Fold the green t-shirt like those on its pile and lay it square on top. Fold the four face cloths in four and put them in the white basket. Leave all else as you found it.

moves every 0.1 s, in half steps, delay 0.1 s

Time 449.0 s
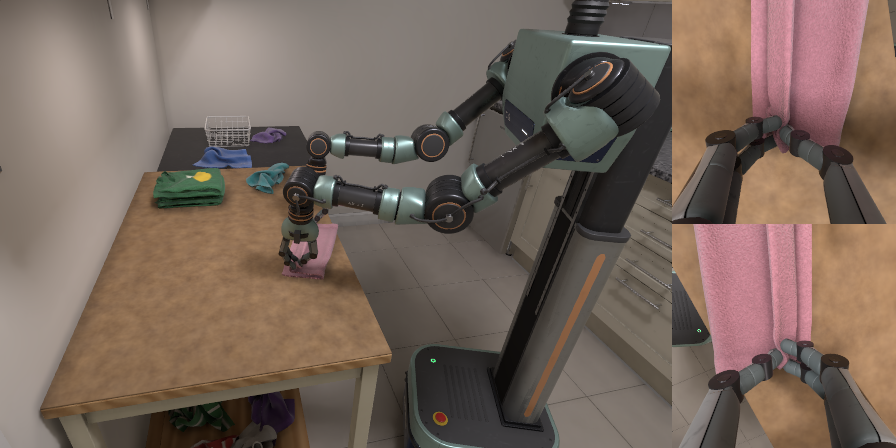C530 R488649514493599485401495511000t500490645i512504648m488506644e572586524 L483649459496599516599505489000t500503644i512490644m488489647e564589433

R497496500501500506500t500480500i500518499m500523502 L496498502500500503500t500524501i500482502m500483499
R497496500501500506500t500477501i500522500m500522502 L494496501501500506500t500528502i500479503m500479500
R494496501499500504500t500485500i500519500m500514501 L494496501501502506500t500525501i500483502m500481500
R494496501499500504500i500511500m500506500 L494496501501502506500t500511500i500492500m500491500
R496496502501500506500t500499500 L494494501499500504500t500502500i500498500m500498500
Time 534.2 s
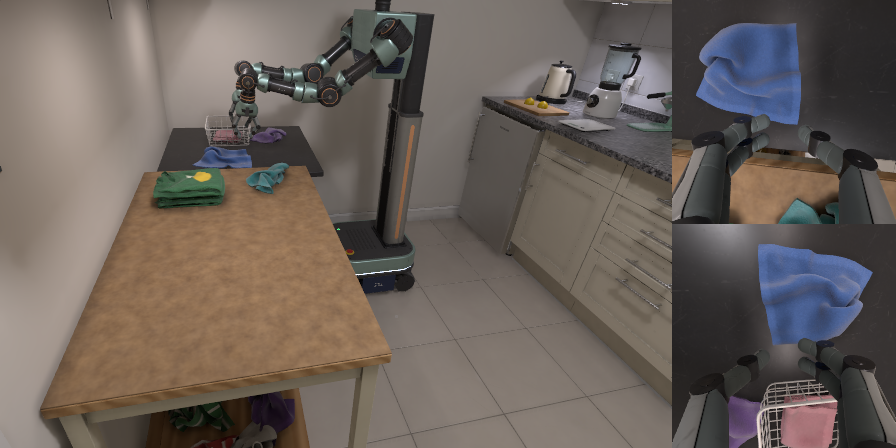C530 R398631698494598481404489476030t500476645i512523647m488523646e475579739 L410631660485598514597511524031t500524646i512477646m488476647e498582660

R502542501e496538499 L502542501e497538498
R500544500e496538499 L500544500e497538498
R502538501e496536499 L502538501e497538498
R504524501e496530499 L503524500e497530498
R504508501 L504508501
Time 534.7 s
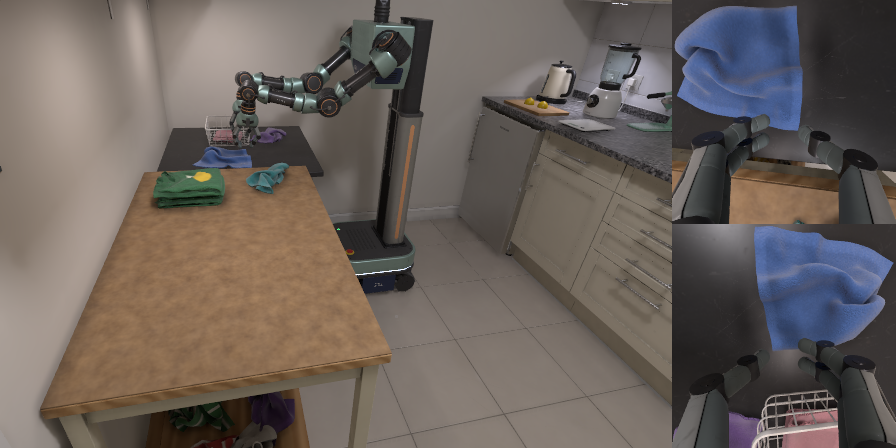C530 R398642698494598481404489476030t500476645i512523647m488523646e475589740 L410642659485598514597511524031t500524646i512477646m488476647e498592660

hold
hold
hold
hold
R502508501 L503508500
R502518501 L503518500
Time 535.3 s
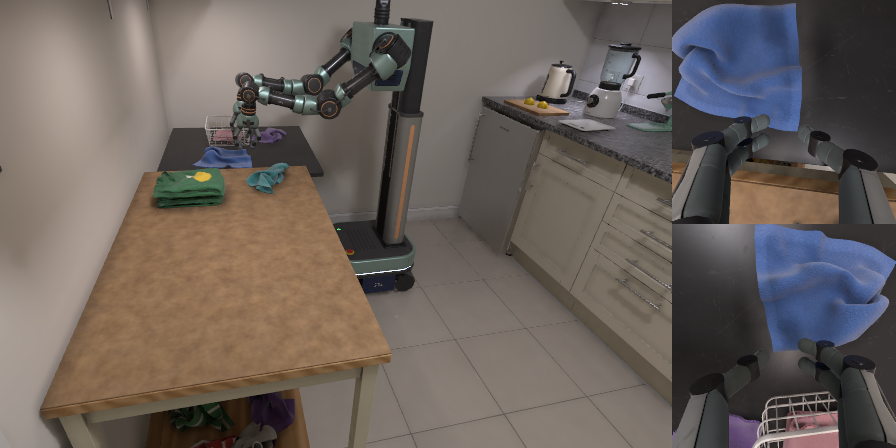C530 R398643698494598481404489476030t500476645i512523647m488523646e475591739 L410643660485598514597511524031t500524646i512477646m488476647e498594660

R503528500 L503530500
R503536500 L503536500
R503540500 L504540498
R503538500 L504540498501500498500
R502538501498500499500 L503538500
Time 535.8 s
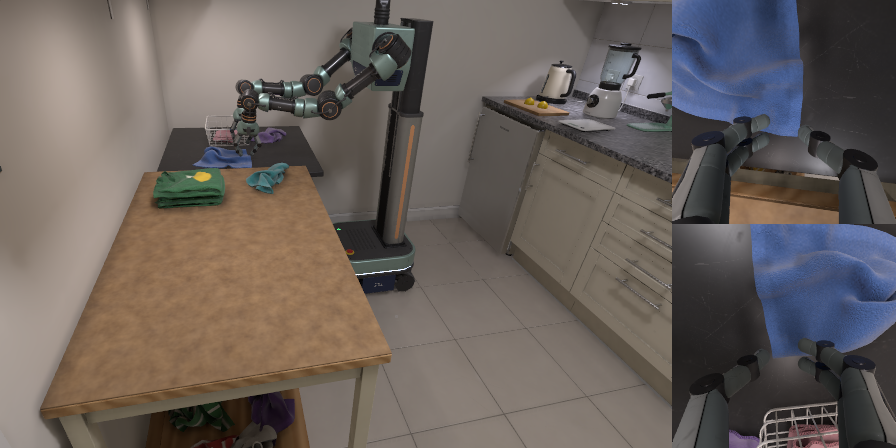C530 R398651698494598481404489476030t500476645i512523647m488523646e475591740 L410651659485598514597511524031t500524646i512477646m488476647e498595659

R502538501 L503538500
R502528501 L503530500
R502520501 L504520498
L503508500
R504500501 L503502500
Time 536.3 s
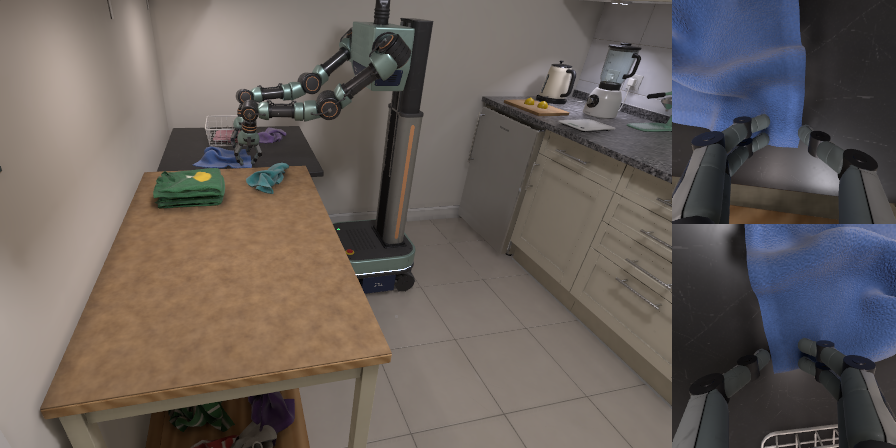C530 R398661698495598481404490476030t500476645i512523647m488523646e473590741 L410661659486598515597510524031t500524646i512477646m488476647e498595657

hold
hold
hold
R503500500m500501501 L502498501
R503502500 L502502501
R503502500 L502504501
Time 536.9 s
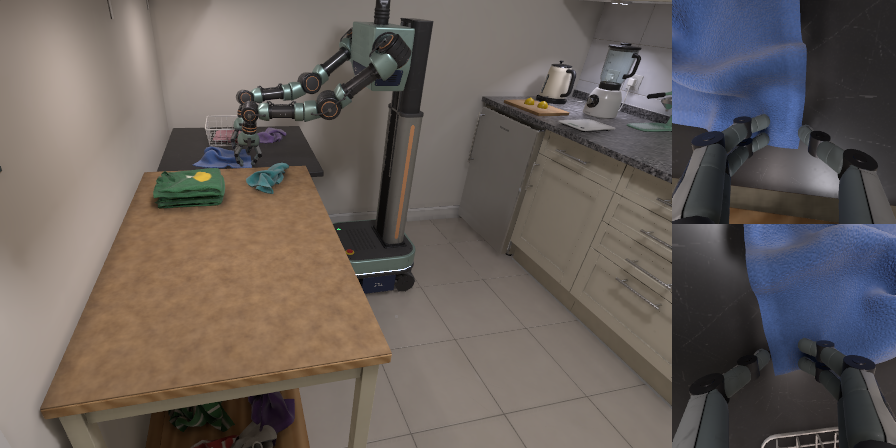C530 R398661698495598481404490476030t500476645i512523647m488523646e473589741 L410661659486598515597510524031t500524646i512477646m488476647e498594657

R503502502 L502504501
R503502502 L502504501
L502506501t500501500
R503504500
hold
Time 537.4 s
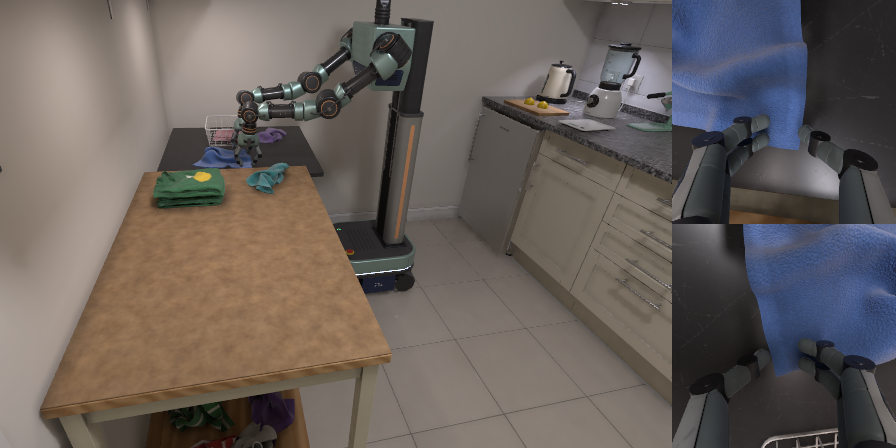C530 R398662698494598481404489476030t500476645i512523647m488523647e473589741 L410662659486598515597510524031t500524645i512477646m488476647e497593657

Rm500502501
R504504501 L504504501
hold
Rm500503501
hold
Lm500500499
Rt500503500i500496500m500498501 Lt500497501i500503501m500505500
Rt500504500i500495500m500496500 Lt500496501i500504501
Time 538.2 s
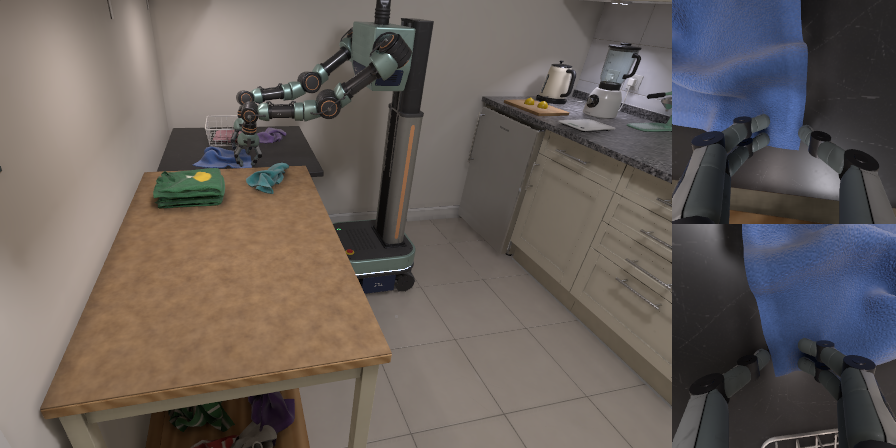C530 R398662697494598481404489476030t500476645i512523647m488523646e473589741 L410662659486598515597510524031t500525645i512477646m488477647e497594657

Rt500504500i500495500 L502506501t500496500i500505500
R504506501t500504500i500495500m500495500 Lt500494500i500506500m500505500
Rt500504500i500495500 Lt500494500i500506500m500505500
Rt500504501i500495500 Li500506500m500505500
Rt500504501i500495500m500501501 L504504501t500495500i500506500m500505500
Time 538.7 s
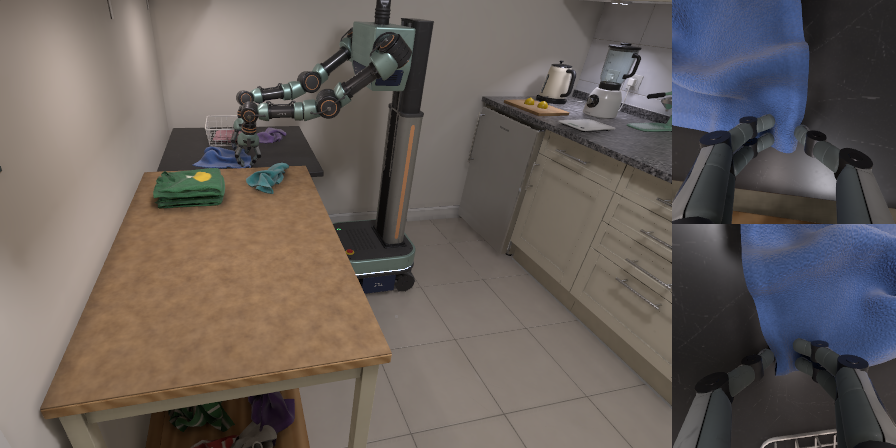C530 R397662697494598481404489476020t500481645i512517647m488519646e472588741 L410662659486598515597510524019t500519645i512483647m488483647e497593657

Rt500505500i500495500 Lt500495500i500506500m500505500
Rt500506500i500495500 L504506501t500495500i500506500m500505500
Rt500507500i500494500 Lt500495500i500506500m500506500
Rt500506500i500494500 Lt500494500i500506500
Rt500506499i500494499 L504508501t500494499i500507499m500502499
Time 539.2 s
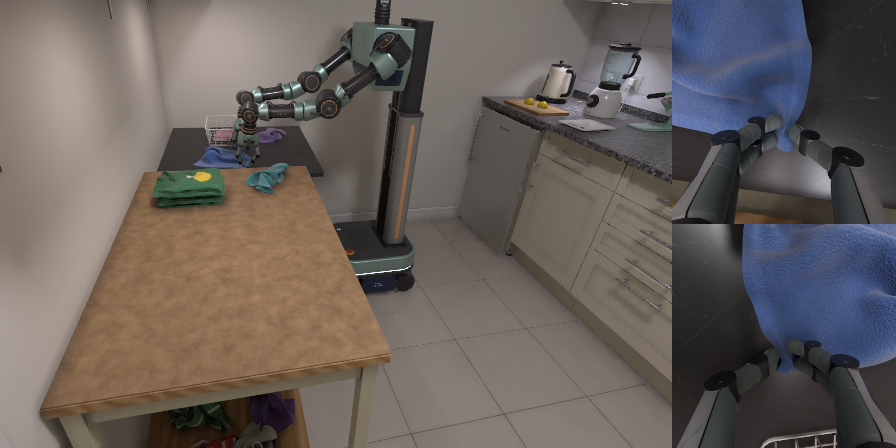C530 R397662697494598481404489476011t500487646i512511647m488520646e472588741 L410662659486598514597511524008t500513646i512491647m488487647e497593657

Rt500507499i500494499 Lt500498499i500507499m500501499
Rt500507499i500493499 Lt500497499i500503499m500504499
Rt500505499 L504506501t500487494i500509495m500512496
Rt500507496i500494497m500496499 Lt500478489i500516491m500520492
Rt500518491i500485493m500487497 L506508502t500472484i500521488m500524489
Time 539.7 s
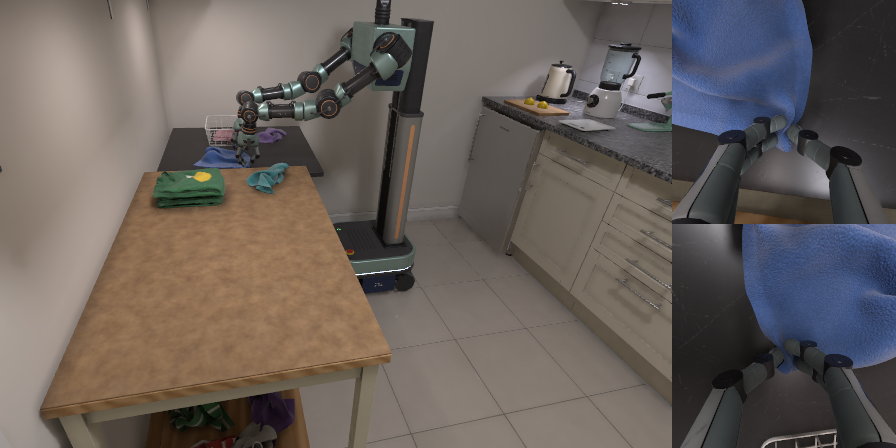C530 R397662697494598481404489476005t500491647i512508648m488520646e472588741 L410662659485598514597511524003t500511646i512495647m488487647e497593657

R506504502t500527484i500478488m500480493
Rt500528482i500476487m500480492
R505504504t500527483
R503504502m500486494
R503504502m500487495
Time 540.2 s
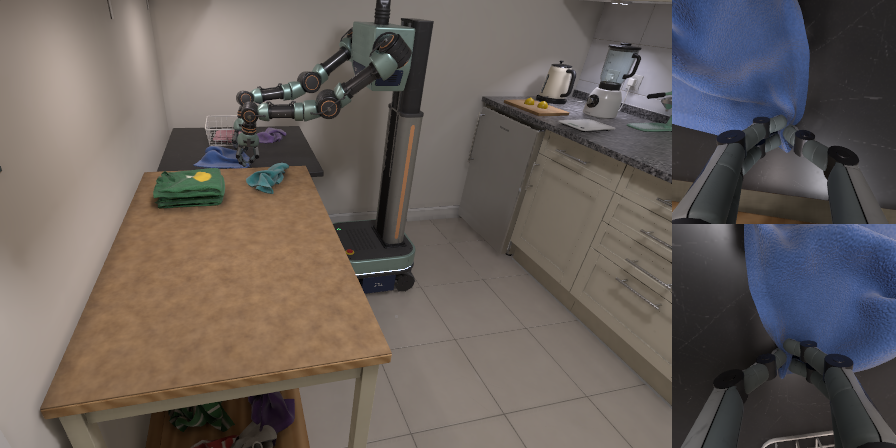C530 R398662697494598480404489476000t500495645i512507647m488511644e472589741 L410662659485598514597511524000t500508644i512495647m488491646e497594657

L506508502
hold
R503506502
hold
hold
hold
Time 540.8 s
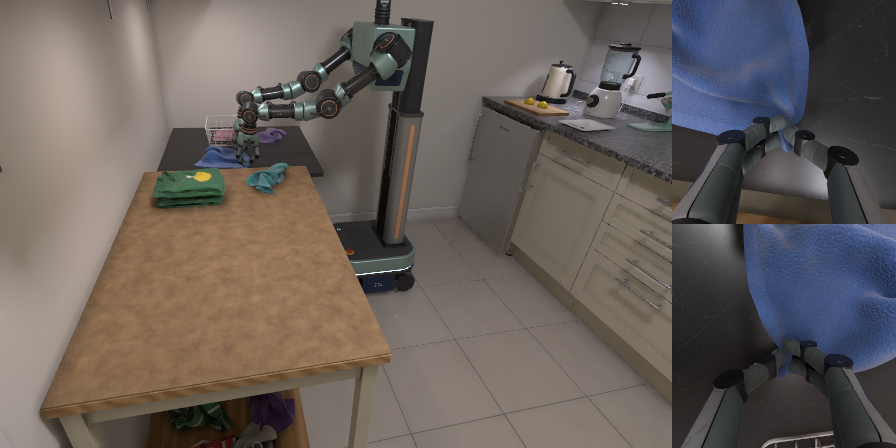C530 R397662697494598480404489476000t500495645i512507647m488511644e472588741 L410662659485598514597511524000t500508644i512495647m488491646e497593657

R506492505 L503494500
R505476506501498498500 L500478497
R504456505 L495456496501504498500
R504438505500496500500 L492440494t500481489i500517491m500516492
R502434507 L492434494500502500500t500487493i500512494m500511495
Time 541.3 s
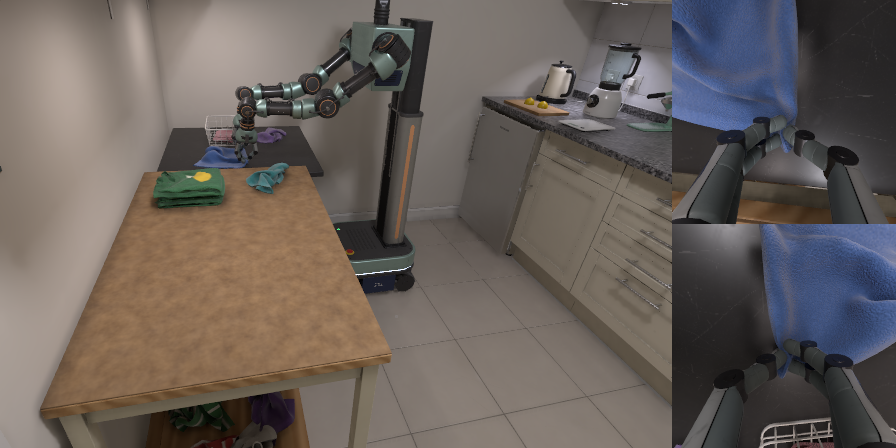C530 R398656698495598481404490474000t500495645i512507647m488510644e474590741 L408656658487598515597510522000t500508644i512495647m488491646e496593657

R495432506500498503500 L490432493t500489495i500510495m500509496
R489434505 L490434493499500502500
R486436502502500501500 L489434492496500502500t500489495
R486436502500502503500 L490438493
R486434502500500503500 L491434491498500503500
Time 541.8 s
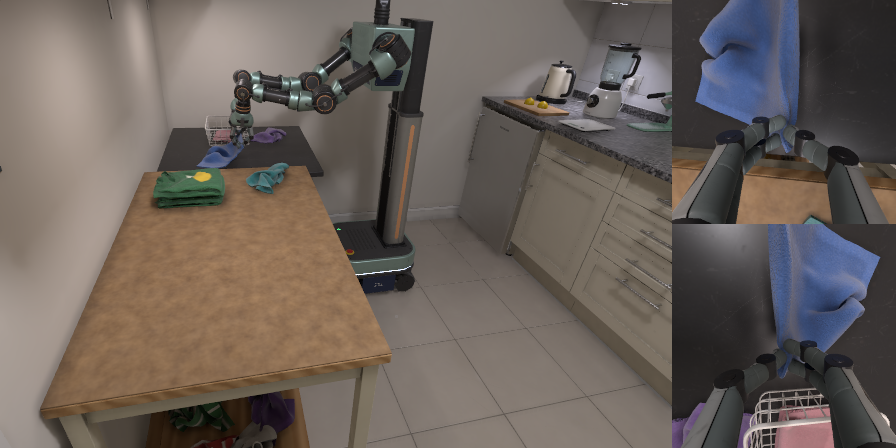C530 R395638699494598481404489473000t500495645i512507647m488510644e473589740 L405638656486598514597511521000t500508644i512494647m488491647e493589656

R488434503502500504500 L493436492t500487494i500513494m500511495
R490434503 L495436494498500503500t500484492i500516493m500513494
R492434504499500504500 L496434492498500503500t500482490i500518491m500515493
R492434504501500506500 L496434492498500503500t500479488i500520490m500517491
R492434504501502506500 L495434494495498504500t500477486i500521488m500519490
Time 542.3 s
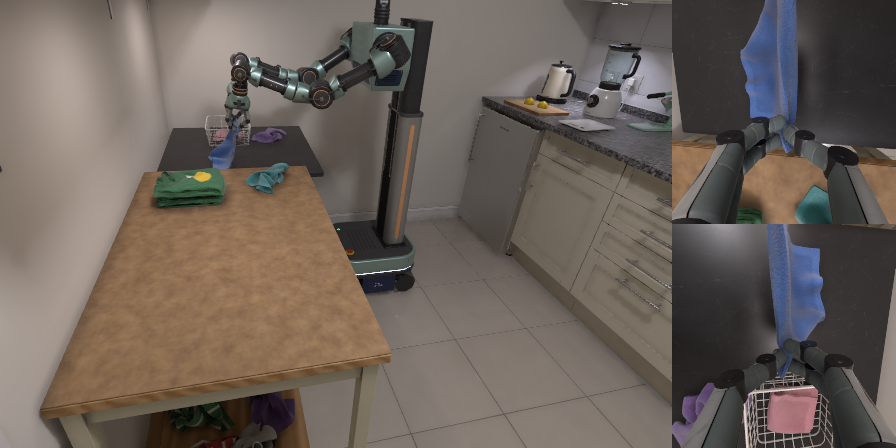C530 R392620699490598481405485473000t500495645i512507647m488510644e470584739 L402621655483598513597514521000t500508644i512494647m488491646e490584656

R494434505501502506500 L496436492495498504500t500476486i500522488m500520490
R495434506501500506500 L496434492496500505500
R495436506 L499436492498500503500
R495444506502502504500 L500446493498500503500
R497462508502502504500 L502462494
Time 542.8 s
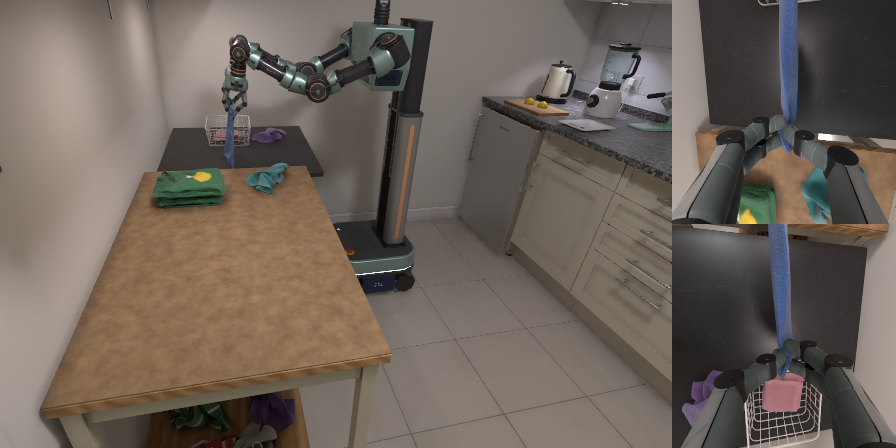C530 R390603698486597481406481473000t500495645i512507647m488510644e467578737 L400603655479597511596519521000t500507644i512494647m488492646e487578656

R498480506 L502480494
hold
R500498507 L504500495497498500500
hold
hold
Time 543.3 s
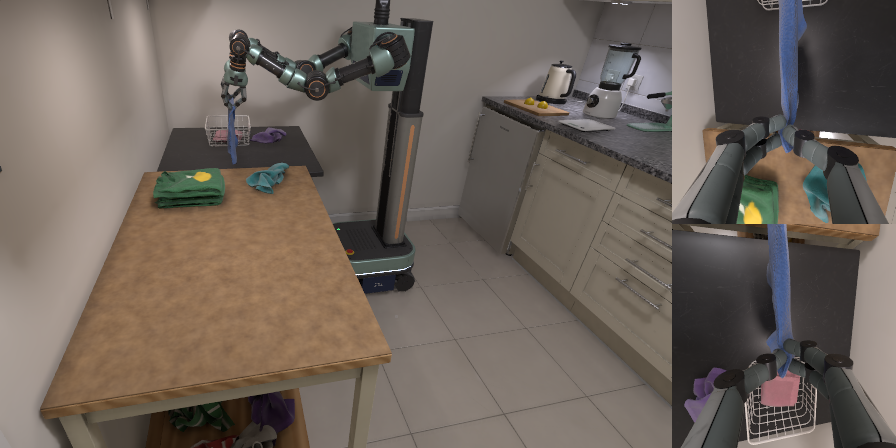C530 R389600698485597481406480473000t500495645i512507647m488510644e466576736 L400600655478597510596520521000t500507644i512494647m488492646e486576656

hold
hold
hold
hold
hold
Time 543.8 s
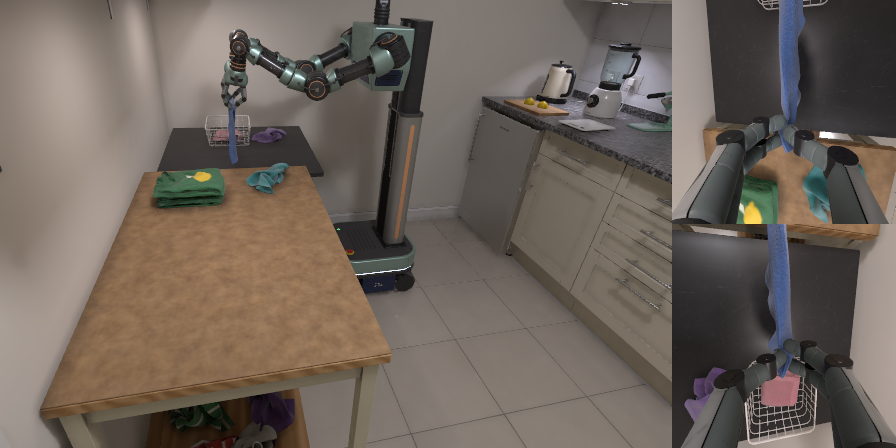C530 R390600698485597481406480473000t500495645i512507647m488510644e466576736 L400600655478597510596520521000t500507644i512494647m488492646e486576656

hold
R501510508500500500500 L505510496498500499500
R504522508501500498500 L507522500
R509534509502500497500 L510536503498502496500
R515544511502500494500 L516544505499502494500
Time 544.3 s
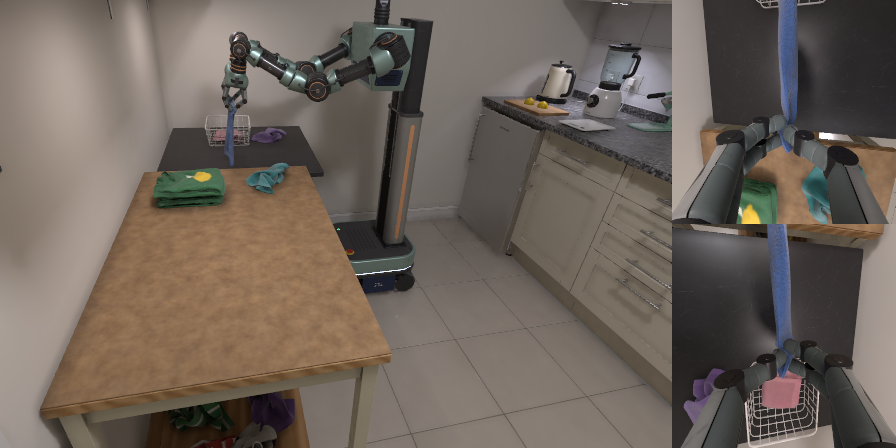C530 R390603698486597481406481473000t500495645i512507647m488510644e467577737 L401603655479597510596519521000t500507644i512494647m488492646e486577657

R522548511502502494500 L524546505500500493500
R526544512502502494500 L529544504502500494500
R532540511500500493500 L533542502502500494500
R533538512500500493500 L535542503502500494500
R535540513498500493500 L536540504505500494500
